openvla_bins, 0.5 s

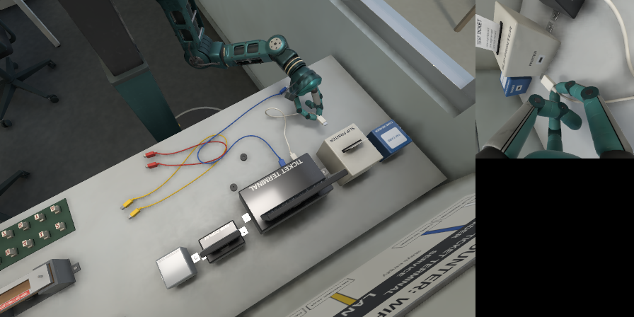R 258 -141 834, 48 77 41, -29 -30 91, 15, tips 0 29 104, 10 6 151, -6 4 149. Base. Camera 798, -5 -37 -93

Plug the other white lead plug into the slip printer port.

132 139 132 130 124 136 1 128 128 128 128 128 128 128 128 128 128 128 128
